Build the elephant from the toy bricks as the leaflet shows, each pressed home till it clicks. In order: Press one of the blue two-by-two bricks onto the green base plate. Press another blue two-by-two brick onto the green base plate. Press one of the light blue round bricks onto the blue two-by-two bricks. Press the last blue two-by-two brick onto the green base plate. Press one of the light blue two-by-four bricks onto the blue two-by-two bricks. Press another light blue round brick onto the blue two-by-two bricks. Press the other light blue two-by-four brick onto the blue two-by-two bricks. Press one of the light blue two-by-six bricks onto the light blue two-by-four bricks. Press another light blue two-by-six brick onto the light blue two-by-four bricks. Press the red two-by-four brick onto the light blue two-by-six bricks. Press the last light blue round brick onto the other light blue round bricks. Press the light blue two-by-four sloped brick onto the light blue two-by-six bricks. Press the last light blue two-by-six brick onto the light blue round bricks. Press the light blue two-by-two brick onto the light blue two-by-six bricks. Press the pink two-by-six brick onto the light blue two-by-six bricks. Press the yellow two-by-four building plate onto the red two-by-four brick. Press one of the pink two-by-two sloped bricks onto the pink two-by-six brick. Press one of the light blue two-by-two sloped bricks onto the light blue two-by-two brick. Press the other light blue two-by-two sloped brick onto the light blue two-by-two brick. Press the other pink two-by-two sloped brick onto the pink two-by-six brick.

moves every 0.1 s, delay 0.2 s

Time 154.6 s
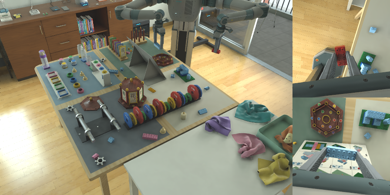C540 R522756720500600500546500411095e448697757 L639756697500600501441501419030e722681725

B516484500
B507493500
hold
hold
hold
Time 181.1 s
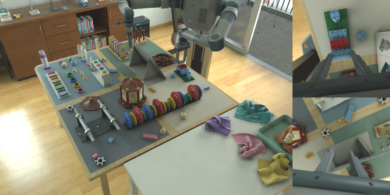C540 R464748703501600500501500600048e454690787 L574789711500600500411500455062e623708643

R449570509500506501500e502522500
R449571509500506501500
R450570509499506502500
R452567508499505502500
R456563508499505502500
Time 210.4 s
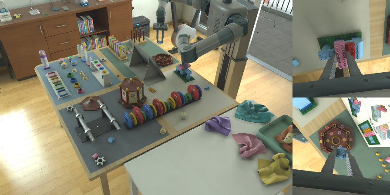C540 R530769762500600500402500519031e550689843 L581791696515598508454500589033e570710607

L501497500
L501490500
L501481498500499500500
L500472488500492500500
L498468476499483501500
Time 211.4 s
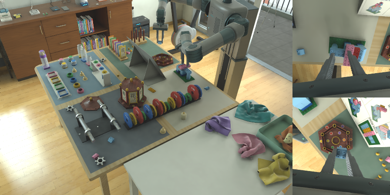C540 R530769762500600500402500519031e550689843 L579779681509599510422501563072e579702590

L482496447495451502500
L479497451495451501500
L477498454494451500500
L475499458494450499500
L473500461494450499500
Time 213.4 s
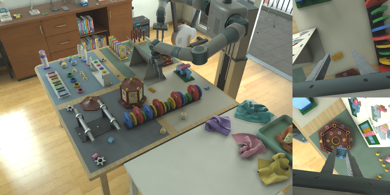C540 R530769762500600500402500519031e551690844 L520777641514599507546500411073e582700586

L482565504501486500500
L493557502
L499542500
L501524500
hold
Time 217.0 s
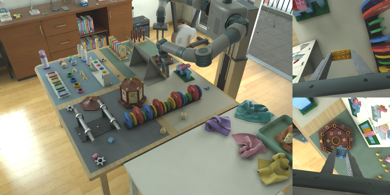C540 R530769762500600500402500519031e551689844 L540776644514599505530500405063e588700580

L570501550500549498500e479504522
L561500559500549499500
L549500569500548499500
L538503576500547499500
L527505581500544499500
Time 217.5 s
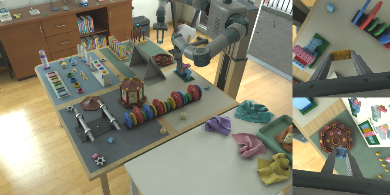C540 R530769762500600500402500519031e551689844 L568777661515599494464499407063e585701583

L519507582501540499500
L511511578501535500500
L506516569501530500500
L504519549501521500500
L502519528
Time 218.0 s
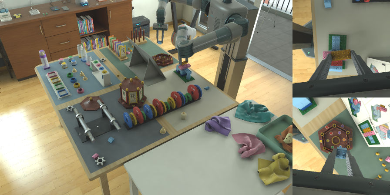C540 R530769762500600500402500519031e550689843 L577780693510598486419500442063e565706616

L501514511
hold
hold
hold
hold
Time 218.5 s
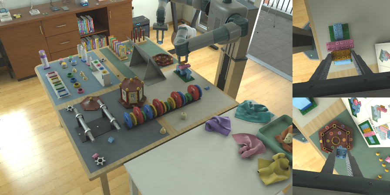C540 R530769761500600500402500518031e550689843 L577786703508599485411500454063e562711630

L501505501500501500500
L502511500499501501500
L502514499
L502513498
L502510498
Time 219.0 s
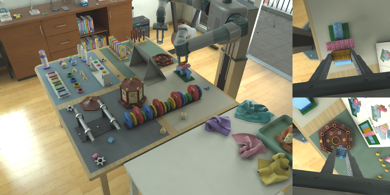C540 R530769762500600500402500519031e550689843 L577788704508598485411500455063e562712630

L501508499
L501508499
L501509499
L501510499
L501513499
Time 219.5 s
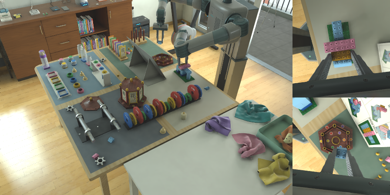C540 R530769762500600500402500519031e550689843 L577793703507598484411499455063e563715631

hold
hold
L501506499
L501502499
L502501499
hold
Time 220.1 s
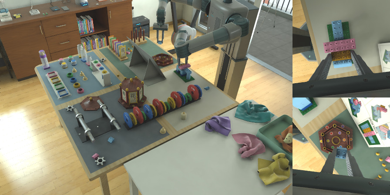C540 R530769762500600500402500519031e550689843 L577793703507598484411499455063e563715631

hold
hold
L502500499501500499510
L502499500501500499509
hold
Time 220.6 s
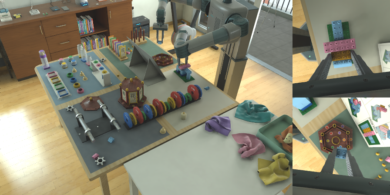C540 R530769762500600500402500519031e550689843 L578793703508598484411500455067e563715631

L501497500
L501489500e497490501
R502499498 L500479498
R506497493500498500500 L495464491501503501500
R512494485500496500500 L488453480501505501500
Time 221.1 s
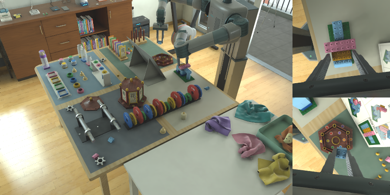C540 R530769762500600500402500519031e550689843 L578791704508599485411501455072e562713630

R523492471500493500500 L476450463502510501500
R534491456500489500500 L467454448503514501476
R543492444500486500500e463500451 L460460438504517501500
R548495437500484500500e458502437 L457465433505518502500
R550498435500484500500e457504427 L455468432505518502500
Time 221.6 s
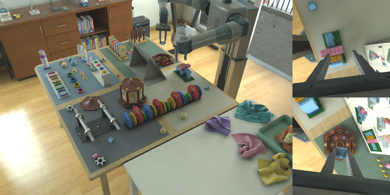C540 R537767752500600500401500510031e545690838 L569774692505599487406501465058e563701619

R551502435500483499500e459507419 L455472431505519502500
R552505435500483499500 L454475430505519501500
R551507435500483499500 L455479430505520501500
R551511435500483500500 L455485431505519501500
R551515436500483500500 L459490435505518501500
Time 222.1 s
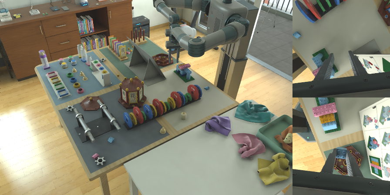C540 R557767726500600500401500486031e528691808 L550763664501600494400501491048e577689591

R551518436499484500500e494521401 L467494448504514501500
R549521438499484500500 L477497463503511500500
R545525444499486500500 L487499480
R538529453499487500500
R526528468499491500500
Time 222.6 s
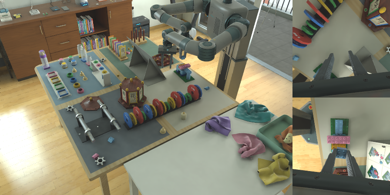C540 R577774699499600501407500464031e522699766 L536759641501600501401501512048e590687577

R515524483
R507515494
R503508499
hold
hold
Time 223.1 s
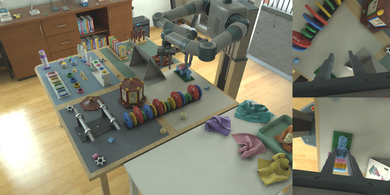C540 R585784688500600500411500455031e526709747 L535760640501600500401501514048e590687576

hold
hold
hold
L501499502
L501499503
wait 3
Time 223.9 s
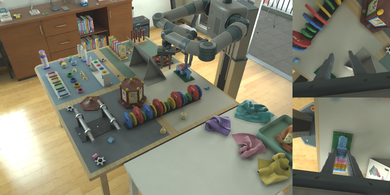C540 R585785688500600500411500455031e526709747 L535760640501600500401501514048e590687576

R500505502
R499511502500500499500
R499515503
R499514503
R500510503
R500508502
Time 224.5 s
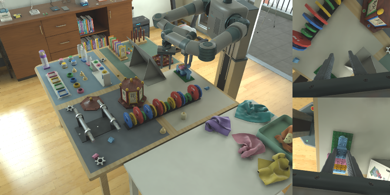C540 R585787688500600500411500455031e526711749 L535760640501600500401501514048e590687576

R500508502
R501509501
R501510501
R501510501
R501505501
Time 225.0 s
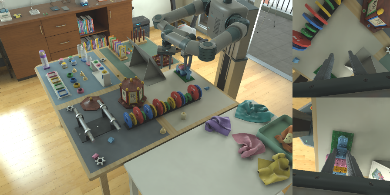C540 R585791689500600500411500455031e527714750 L535760640501600500401501514048e590687576

R501500501
R501499501
hold
hold
hold
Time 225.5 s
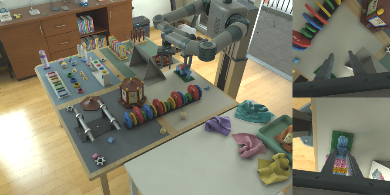C540 R585792689500600500411500455031e527715750 L535760640501600500401501514048e590688576

R501498501500500500510
hold
hold
R500497501
R500490501
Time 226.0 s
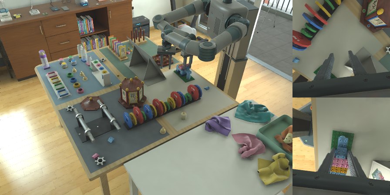C540 R585792689500600500411500455041e527714750 L535760640501600500401501514048e590687576

R499480502499501501500
R492467508499508501500e492476511
R482457515500517500500e489468524
R468456525500530500500
R457460533500540500507
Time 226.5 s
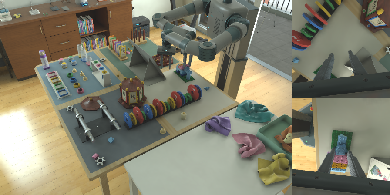C540 R582783691500600500408499462041e525708752 L535760640501600500401501514048e590688576

R450466539500547500500 L500499502
R447469541500550500500
R447472541500551500500e502479574
R447475540501551500500e506481568
R447478540501551500500e509481566
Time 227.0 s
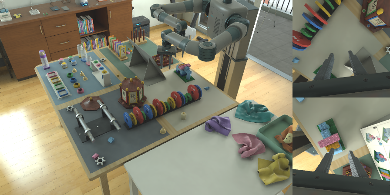C540 R565770703500600499401500516048e522700774 L535760641501600500401501514048e590688576

R447480540501550500500
R447482541500550501500
R447484540500550501500
R446487540501550501500
R447490540501550500500
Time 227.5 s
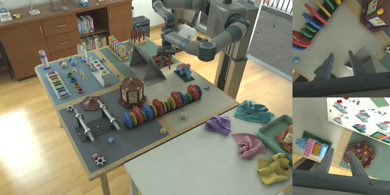C540 R543761720500600500437500577048e526693801 L535760641501600500401501514048e590688576

R447493540501550500500
R450495538500548501500e515496530
R459498531500539501500e511495521
R470500523500528501500e508496515
R484501513501516501500e503501505
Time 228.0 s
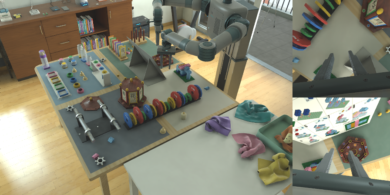C540 R521758736501600500502500600048e533691819 L535760641501600500401501514048e590688576

R493500506501508501500e501503502
Re499502498
hold
hold
R501499500
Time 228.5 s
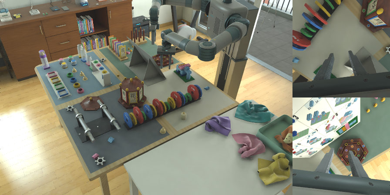C540 R515758740500600500522500598048e535690823 L535760641501600500401501514048e590688576

hold
hold
R501499499
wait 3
B499497502
B497493504
B495490507
R502499502 B494487508
